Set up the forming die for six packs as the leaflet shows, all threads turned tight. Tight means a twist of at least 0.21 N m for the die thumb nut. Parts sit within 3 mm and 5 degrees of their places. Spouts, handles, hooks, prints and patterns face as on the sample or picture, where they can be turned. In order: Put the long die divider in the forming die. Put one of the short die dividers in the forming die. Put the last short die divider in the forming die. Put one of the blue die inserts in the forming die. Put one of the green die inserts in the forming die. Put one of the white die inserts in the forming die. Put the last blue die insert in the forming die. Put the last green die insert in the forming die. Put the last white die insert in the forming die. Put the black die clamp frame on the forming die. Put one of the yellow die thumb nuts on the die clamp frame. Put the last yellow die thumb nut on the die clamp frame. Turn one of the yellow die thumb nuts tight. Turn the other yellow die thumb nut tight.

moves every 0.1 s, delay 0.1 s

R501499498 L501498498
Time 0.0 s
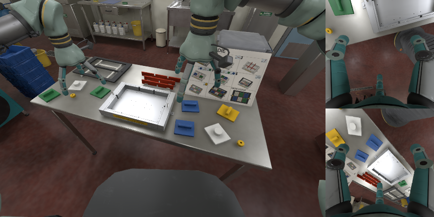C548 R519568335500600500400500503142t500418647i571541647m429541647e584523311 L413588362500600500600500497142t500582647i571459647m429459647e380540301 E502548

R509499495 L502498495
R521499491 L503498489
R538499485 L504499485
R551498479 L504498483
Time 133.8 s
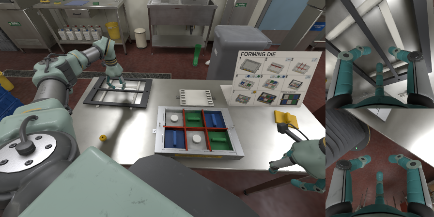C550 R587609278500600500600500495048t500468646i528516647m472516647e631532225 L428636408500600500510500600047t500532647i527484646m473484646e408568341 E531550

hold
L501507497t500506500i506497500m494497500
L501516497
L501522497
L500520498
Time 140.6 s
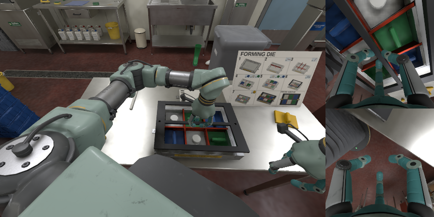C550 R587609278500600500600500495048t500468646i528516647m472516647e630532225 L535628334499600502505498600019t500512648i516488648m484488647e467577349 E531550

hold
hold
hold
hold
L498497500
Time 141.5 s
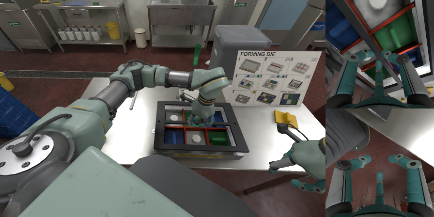C550 R587609278500600500600500495048t500468646i528516647m472516647e630532225 L534628334499600502505498600019t500512648i516488648m484489647e467577349 E531550

L498498499501500500500
hold
hold
L499498499
L499499499
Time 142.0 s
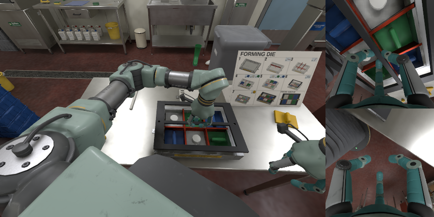C550 R587609278500600500600500495048t500468646i528516647m472516647e630532225 L534628334499600503505497600019t500512648i516488648m484488647e467577349 E531550

L499500499
L499502499
L499502499
L498503499
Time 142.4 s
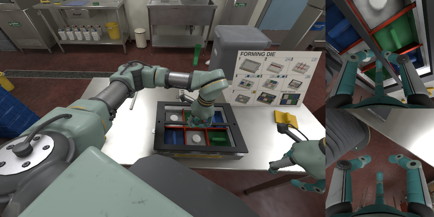C550 R587609278500600500600500495048t500468646i528516647m472516647e630532225 L534629334499600503505497600019t500512648i516488648m484488647e467577349 E531550

L498502499e501499500
L498501499e500496501
Le500493502
hold
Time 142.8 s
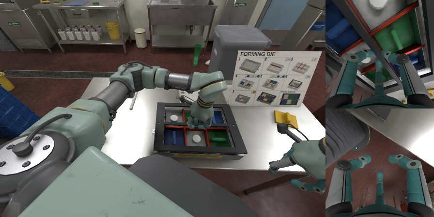C550 R587609278500600500600500495048t500468646i528516647m472516647e630532225 L534631334499600503505497600019t500512648i516488648m484488647e467577349 E531550

hold
hold
hold
L499501499
L499506499
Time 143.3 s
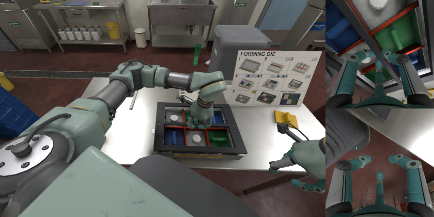C550 R587609278500600500600500495048t500468646i528516647m472516647e630532225 L534631334499600503505497600019t500512648i516488648m484488647e466576349 E531550

L499510499
L499510499
L499507499
L499504499
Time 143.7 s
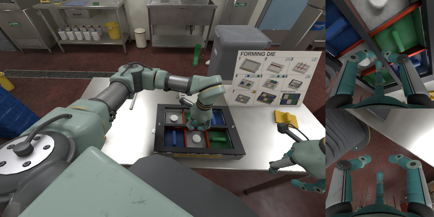C550 R587609278500600500600500495048t500468646i528516647m472516647e630532225 L534635334499600503505497600019t500512648i516488648m484488647e466578349 E531550

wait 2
L499500499t500494497i500502499m499502500
L499499499t500498499i500501500m500501500
Lt500501500i501500500m499500500
Lt500501500i502500500m498500500
Lt500502500i503499500m497499500
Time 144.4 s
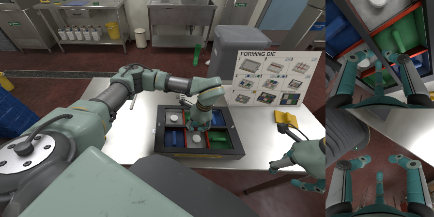C550 R587609278500600500600500495048t500468646i528516647m472516647e630532226 L534636334499600503505497600022t500515649i517487648m484487647e466579349 E531550

Lt500503499i504498500m496498500
Lt500514497i511496499m488495499
Lt500519498i514494499m485494499
Lt500515499i510497500m489496500
Lt500507500i503500500m496500500
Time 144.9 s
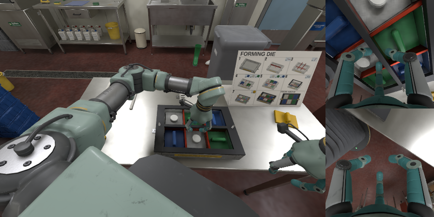C550 R587609278500600500600500495048t500468646i528516647m472516647e630532226 L534636334499600503505497600043t500527647i526483647m474483647e466579349 E531550

Lt500501500m501502500
L498498498498500499500
L498496497497500499500
L498490497
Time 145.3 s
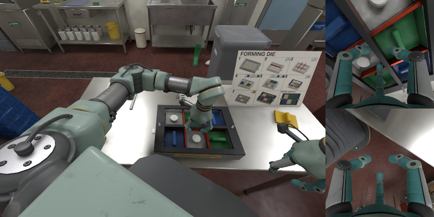C550 R587609278500600500600500495048t500468646i528516647m472516647e630532226 L534636334500600502505498600052t500533647i529483647m471483647e466579349 E531550

L499483498
L499475500
L499470501501500500500
L499471501502500501500
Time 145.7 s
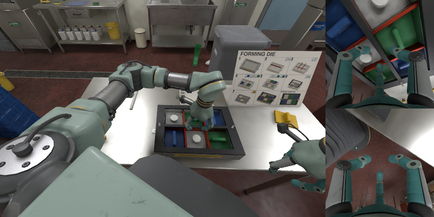C550 R587609278500600500600500495048t500468646i528516647m472516647e630532226 L534630333500600501505499600051t500533647i529483647m471484647e466577349 E531550

L499476501503500501500
L500485500
hold
L499497500
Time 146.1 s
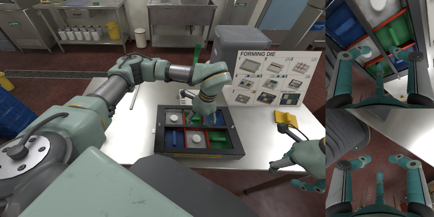C550 R587609278500600500600500495048t500468646i528516647m472516647e630532226 L534623334499600503505497600051t500533647i529483647m471484647e467571351 E531550

hold
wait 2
B500499501
B501492508
B503480522
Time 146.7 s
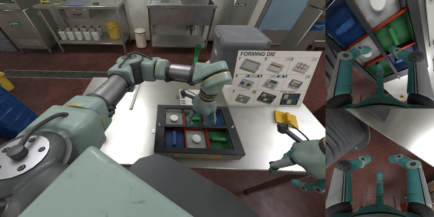C550 R587609278500600500600500495048t500468646i528516647m472516647e630532226 L534623334499600503505497600051t500533647i529483647m471484647e467570351 E531550

B506466538
B509454549
B511447556
B511445558
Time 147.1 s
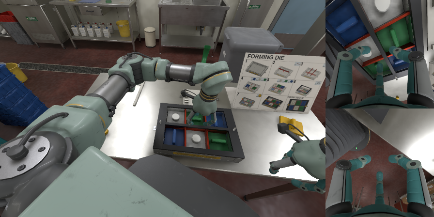C550 R588608277501600500600499495048t500468646i528516647m472516647e633532224 L535623334500600503505497600051t500533647i529483647m471484647e470570350 E531550

B510449556
B508457547
B506469535
B503483519
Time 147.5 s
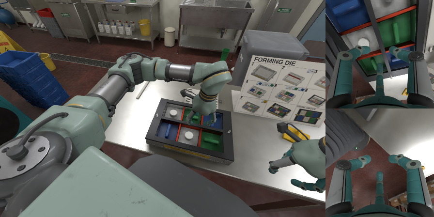C549 R586609278499600500600501495048t500468646i528516647m472516647e628532227 L533623335499600504505496600051t500533647i529483647m471484647e465570352 E531550

hold
hold
hold
hold
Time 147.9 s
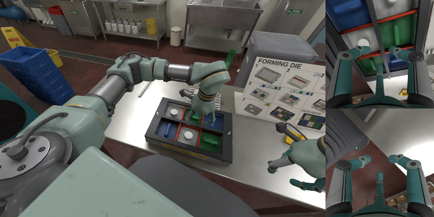C550 R586609278500600500600500495048t500468646i528516647m472516647e630532226 L533623334499600503505497600051t500533647i529483647m471484647e466570351 E531550

hold
hold
hold
hold
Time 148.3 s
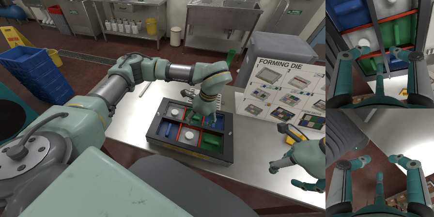C550 R587609278500600500600500495048t500468646i528516647m472516647e630532226 L534623334499600503505497600051t500533647i529483647m471484647e467570351 E531550

hold
L483499503500499500500
L469500506500498500500
L451501511500497500500
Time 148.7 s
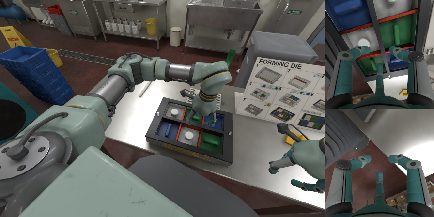C550 R587609278500600500600500495048t500468646i528516647m472516647e630532225 L533623334499600503505497600051t500533647i529483647m471484647e467570351 E531550

L440502513499496499500
L433502515499496499500
L431502515499496500500
L432501515500496500500
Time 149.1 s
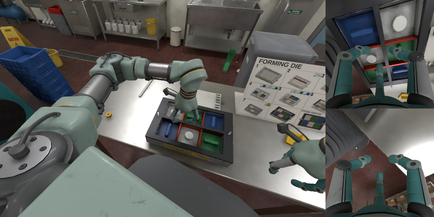C550 R587609278500600500600500495048t500468646i528516647m472516647e630532225 L515623339500600503501497600051t500533647i529483647m471484647e446571352 E531550

L433501514500496500500
L434502514499496500500
L434502514499496500500
L433502514499496500500
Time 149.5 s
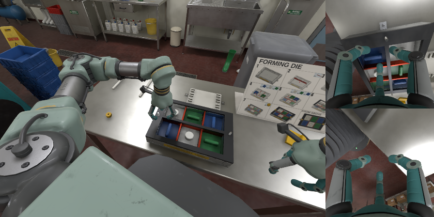C550 R587609278500600500600500495048t500468646i528516647m472516647e631532225 L492624344500600502496498600051t500533647i529483647m471484647e422570347 E531550

L433502515500496500500
L433501515500496500500
L434501515500496500500
L434501514499496501500
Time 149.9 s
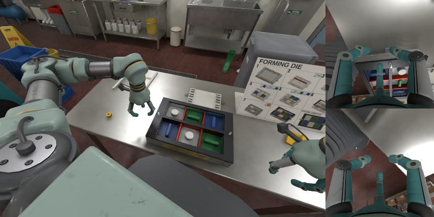C550 R587609278500600500600500495048t500468646i528516647m472516647e631532226 L469626349500600502491498600051t500533647i529483647m471484647e399566336 E531550

L434502514499496501500
L434503514500496500500
L434505514500496500500
L435509514500496500500
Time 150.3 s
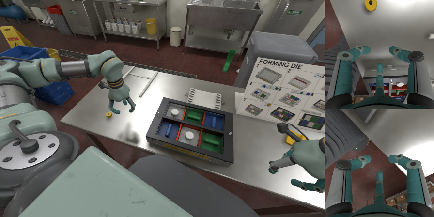C550 R587609278500600500600500495048t500468646i528516647m472516647e631532226 L446627355500600500486500599051t500533647i529483647m471484647e383560323 E531550

L438514513500496500500
L452520510500497500500
L468524506500498500500
L485520502
